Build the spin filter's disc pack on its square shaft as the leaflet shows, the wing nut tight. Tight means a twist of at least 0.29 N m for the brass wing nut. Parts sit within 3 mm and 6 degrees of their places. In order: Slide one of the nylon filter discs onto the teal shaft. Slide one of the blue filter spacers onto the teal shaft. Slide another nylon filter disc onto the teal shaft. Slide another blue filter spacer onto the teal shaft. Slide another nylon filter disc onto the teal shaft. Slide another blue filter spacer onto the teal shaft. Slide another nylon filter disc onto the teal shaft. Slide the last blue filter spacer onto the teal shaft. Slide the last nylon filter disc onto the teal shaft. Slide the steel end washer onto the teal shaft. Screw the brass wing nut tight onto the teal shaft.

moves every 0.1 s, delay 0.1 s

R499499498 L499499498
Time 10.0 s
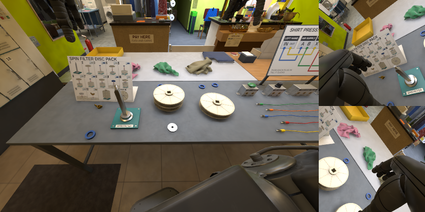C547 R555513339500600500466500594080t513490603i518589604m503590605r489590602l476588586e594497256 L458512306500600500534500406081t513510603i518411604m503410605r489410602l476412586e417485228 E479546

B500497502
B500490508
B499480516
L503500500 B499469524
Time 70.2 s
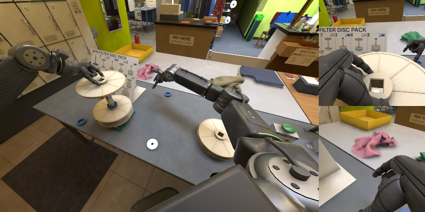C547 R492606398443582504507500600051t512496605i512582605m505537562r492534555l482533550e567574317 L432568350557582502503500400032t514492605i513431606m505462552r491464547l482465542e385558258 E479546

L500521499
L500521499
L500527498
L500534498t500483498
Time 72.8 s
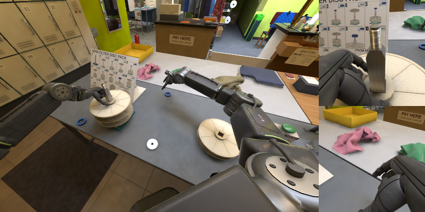C547 R511611399443582510518500598051t512496605i512582605m505537562r492534555l482533550e578576312 L430597350557582502503500400037t513495605i513428605m505462552r491464547l482465542e384572254 E479546

R532536504500510499500 L461477472m500501507r500502506l501502505
R516534502500507499500e498511497 L460481458m500500505r500500503l500501502
R506523501501504500500e496507500 L464490446t500501500m500499504r500500503l501502503
R501512499 L468498438r500500502l501501502
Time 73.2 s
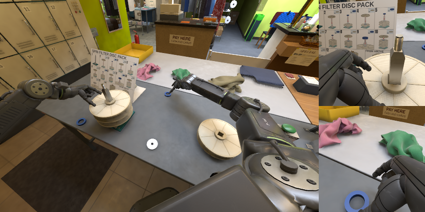C547 R523621401445582517529500596051t512496605i512582605m505537562r492534555l482533550e583579308 L419590343557582503504501400050t512503605i512418605m505464559r491466552l482467547e379569246 E479546

L473510436m500500502
L476520438r500500502
L480529445l500500501
L483533453r500500501
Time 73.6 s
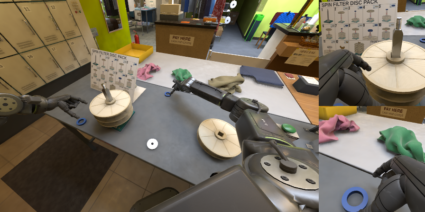C547 R524624402445582518531500595051t512496605i512582605m505537562r492534555l482533550e583580309 L410591327557582503504501400051t513504605i512418605m505463562r491466554l482468549e372569227 E479546

L486532462
L490527471r500501501l500499501
L494517481
L497509490499500500500
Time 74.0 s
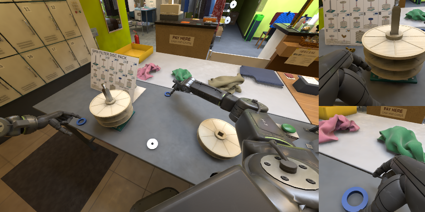C547 R524624402445582518531500595051t512496605i512582605m505537562r492534555l482533550e583580309 L404601312557582503504501400051t513504605i512418605m505464562r491466555l482468550e370568213 E479546

hold
hold
hold
hold
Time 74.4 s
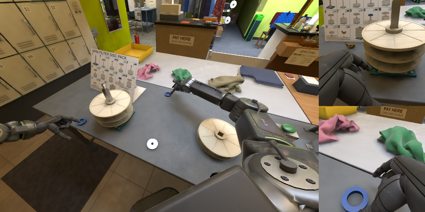C547 R524624402445582518531500595051t512496605i512582605m505537562r492534555l482533550e582580309 L403604309557582502504500400051t513504605i512418605m505464562r491466556l482467550e370568211 E479546

R496504500t500504500i500495500
R491510502
R486517503t500504500
R484521504t500504500i500496500
R487521503t500504500i500496500
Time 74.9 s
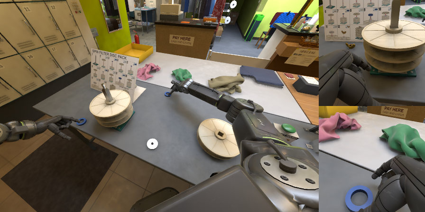C547 R521628403445582518531500595044t512500605i512577605m505537562r492534555l482533550e580581310 L403604309557582502504500400051t513504605i512418605m505464562r491466556l482467550e370568211 E479546

R491518502i500496500
R496511500500501500500t500503500i500496500
Rt500503500i500496500
Rt500503500i500495500
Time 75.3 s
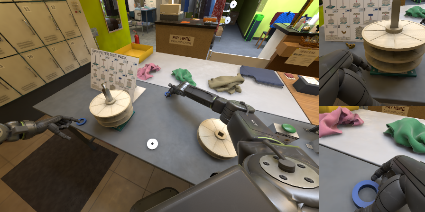C547 R518633404445582518531500595037t512504605i512572605m505537562r492534555l482533550e575584311 L403604309557582502504500400051t513504605i512418605m505464562r491466556l482467550e370568211 E479546

Rt500503500i500496500
Rt500503500i500495500
Rt500499500i500499500
Rt500506500i501493500m500500499r500500499
Rt501513499i502487498m500500497r500500497l500500498
Rt501517498i502484497
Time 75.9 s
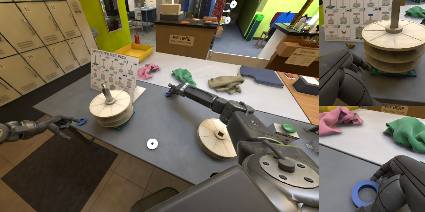C547 R518633404446582518532500595034t512506605i512568605m505537562r492534555l482533550e575584311 L403604309557582502504500400051t513504605i512418605m505464562r491466556l482467550e370568211 E479546

Rm500500497
Rt501519498i501483497m500500497r500500498l500500498
Rt501518498r500500498
R499494499m500500497r500500498l501500498
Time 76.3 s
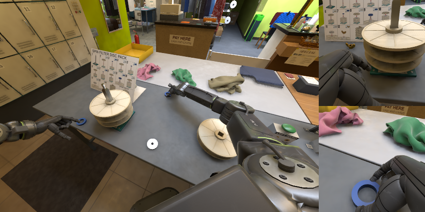C547 R518633404446582518532500595031t512508604i513566605m505537558r492533552l482533547e575584311 L403604309557582502504500400051t513504605i512418605m505464562r491466556l482467550e370568211 E479546

R498486497r500500498l501501498
R491477491500496500500
R482472482500491500500m500500498r500500498l500500498
R470474471500484500500
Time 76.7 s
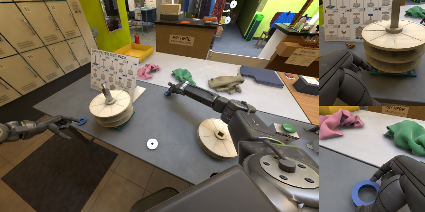C547 R517629402445582517530500595031t512508604i512566605m505537556r492533550l483534545e576583311 L403604309557582502504500400051t513504605i512418605m505464562r491466556l482467550e370568211 E479546

R460479462500480500500e507491500
R454486456500477500500m500501498r499501499l500501499
R450490452500476500500
R449492451499475500500
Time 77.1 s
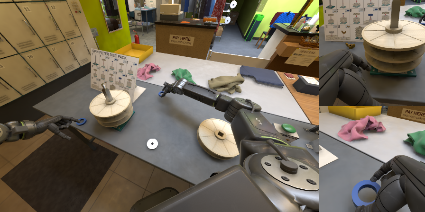C547 R504623391443582506510499599031t512508604i512566605m505537553r492534548l482534543e579581310 L403604309557582502504500400051t513504605i512418605m505464562r491466556l482467550e370568211 E479546

R448492450499475500500
R450492452499475501500r500501499
R452493454500477501500e486499507
R458494460500480501500
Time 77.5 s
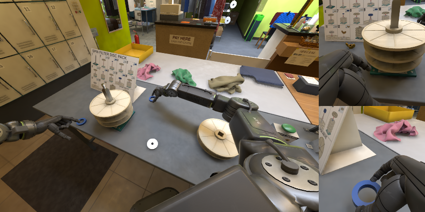C547 R488621376444582491484500599031t512508604i512566605m505538553r491535548l482535543e577581311 L403604309557582502504500400051t513504605i512418605m505464562r491466556l482467550e370568211 E479546

R466495467500486501500
R476496476500491500500
R487498485
hold
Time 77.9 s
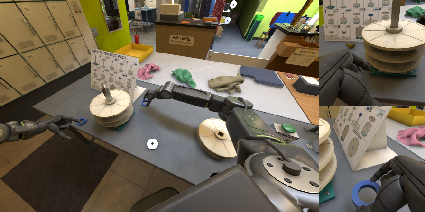C547 R477620366446582483469500595031t512508604i512566605m505538553r492535547l482535543e573581313 L403604309557582502504500400051t513504605i512418605m505464562r491466556l482467550e370568211 E479546

R498499497499499501500
R500499499
hold
R501499499500500500500
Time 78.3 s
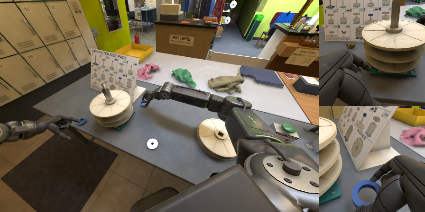C547 R476620365446582481468500595031t512508604i512566605m505538553r492535547l482535543e573581313 L403604309557582502504500400051t513504605i512418605m505464562r491466556l482467550e370568211 E479546

Le500498503
R501497499 L501496499
R501492499e499492501 L501492499e500490502
R501486499e499486501 L501485499e500485502
